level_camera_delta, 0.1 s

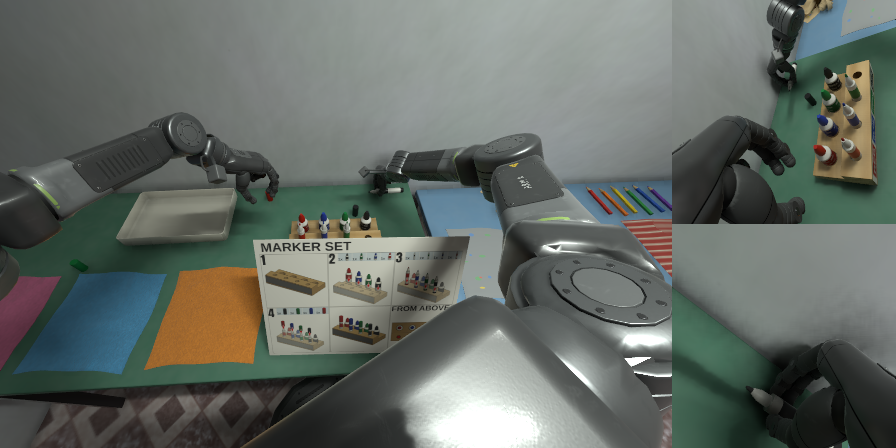R 157 663 671, 0 100 1, -10 -1 100, 14, tips 15 32 124, 24 61 125, 6 60 125, -10 42 56, -22 41 51. L -181 454 444, 0 100 0, -79 0 -62, 30, tips 15 -24 124, 24 -70 126, 7 -69 126, -10 -40 66, -21 -39 59. Base. Head -30 52. Camera 678, 0 79 61, 100 0 0

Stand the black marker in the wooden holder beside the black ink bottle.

R500500501500500500486t501514495i499493498m500493497r499501499l500500500 L500500500500500500501t500500500r500500500l500500500 B500500500
